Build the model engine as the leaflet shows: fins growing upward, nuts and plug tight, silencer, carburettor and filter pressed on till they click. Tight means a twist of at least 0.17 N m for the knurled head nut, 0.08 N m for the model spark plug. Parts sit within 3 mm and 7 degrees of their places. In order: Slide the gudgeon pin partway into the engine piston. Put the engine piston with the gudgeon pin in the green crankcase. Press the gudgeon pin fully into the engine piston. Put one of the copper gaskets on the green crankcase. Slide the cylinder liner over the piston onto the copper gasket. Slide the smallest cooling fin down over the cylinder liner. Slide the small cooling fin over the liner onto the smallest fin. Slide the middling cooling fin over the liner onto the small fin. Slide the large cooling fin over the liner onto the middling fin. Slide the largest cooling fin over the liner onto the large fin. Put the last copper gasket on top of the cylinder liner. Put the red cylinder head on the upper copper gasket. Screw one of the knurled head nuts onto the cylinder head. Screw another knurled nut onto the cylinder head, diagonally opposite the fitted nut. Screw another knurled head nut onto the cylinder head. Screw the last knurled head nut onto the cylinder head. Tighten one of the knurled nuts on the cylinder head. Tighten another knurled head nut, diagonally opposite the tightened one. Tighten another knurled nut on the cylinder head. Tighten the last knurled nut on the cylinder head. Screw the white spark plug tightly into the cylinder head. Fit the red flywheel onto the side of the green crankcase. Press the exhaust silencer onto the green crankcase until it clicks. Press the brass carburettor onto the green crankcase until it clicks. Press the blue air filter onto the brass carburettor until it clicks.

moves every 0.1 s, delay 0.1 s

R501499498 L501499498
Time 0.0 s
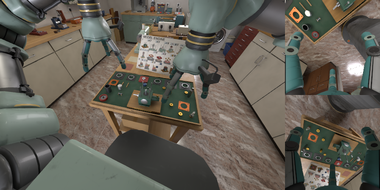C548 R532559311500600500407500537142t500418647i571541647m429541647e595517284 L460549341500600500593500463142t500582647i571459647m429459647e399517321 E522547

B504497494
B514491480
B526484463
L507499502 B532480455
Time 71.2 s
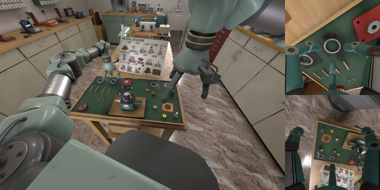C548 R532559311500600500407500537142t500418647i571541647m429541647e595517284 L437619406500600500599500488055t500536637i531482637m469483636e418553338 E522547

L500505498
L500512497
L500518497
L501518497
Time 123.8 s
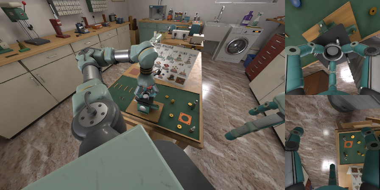C545 R575560273500600500448500586142t500418647i571541647m429541647e609518214 L503597348501600500592499460044t500531634i526486633m474486633e434550358 E559545

Lt500501501i501500500m499500500
Lt500502502i502499500m498499500
Lt500504504i503498501m497498502
Lt500503504
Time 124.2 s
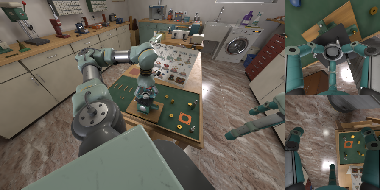C545 R575560273500600500448500586142t500418647i571541647m429541647e609518214 L503598348501600500592499460046t500532634i526486633m473486633e434550358 E559545

Lt500501501
Lt500498498i501499501
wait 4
L500490498
L500481498t500498499i496502499m504501498
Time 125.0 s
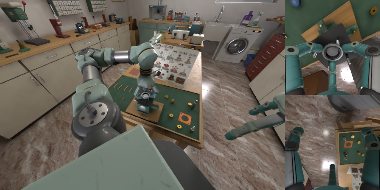C545 R575560273500600500448500586142t500418647i571541647m429541647e609518214 L503598348501600500592499460050t500533635i529484634m471484635e434550358 E559545

L501474498t500492498i494503499m507502499
L503473498500501500500t500498498i497501499m503501499
L512478497500505500500t500496496i494503496m506503496
L522484495500510500500t500495495i491505494m508505494
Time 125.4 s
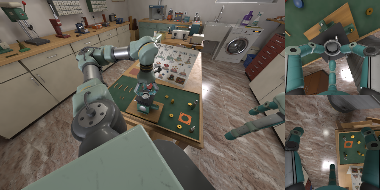C545 R575560273500600500448500586142t500418647i571541647m429541647e609518214 L503591348501600500591499459041t500529633i525486633m475486633e436549360 E559545

L536490492500515501500t500501500i497501500m503502500
L546494490501519501500t500499502i501499503m499499503
L552504488501522500500t500498501i501500501m500500501e558493515
L554515488500522500500t500497501i500500501m501500501e556496512
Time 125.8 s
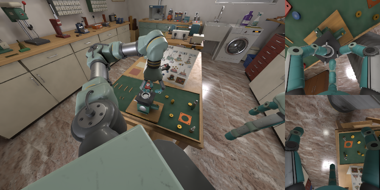C545 R575560273500600500448500586142t500418647i571541647m429541647e609518214 L513588346500600500585499447033t500527632i520488631m479488632e448547363 E559545

L553526488500522500500t500499499i498502499m502501499
L551533488500522500500t500497499i494503498m506503498
L551538489500522499500t500499500i499500500m501501500
L551539489500521499500t500497499i498501499m503502499
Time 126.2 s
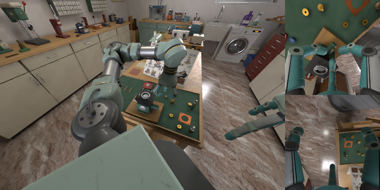C545 R575560273500600500448500586142t500418647i571541647m429541647e609518214 L531595343499600500568500427028t500524632i518490631m482489631e466547367 E559545

L551540489500521499500t500500501i503499502m497498502
L550539488500521499500
L548537489500520499500
L543534490501519499500
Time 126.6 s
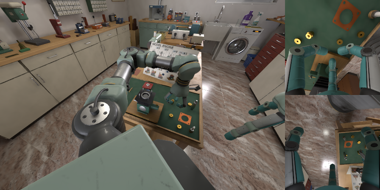C545 R575560273500600500448500586142t500418647i571541647m429541647e609518214 L548609339500600499548500412027t500522632i519489632m481489632e484552367 E559545

L534526492501515499500
L525519494501511499500
L514509496
hold
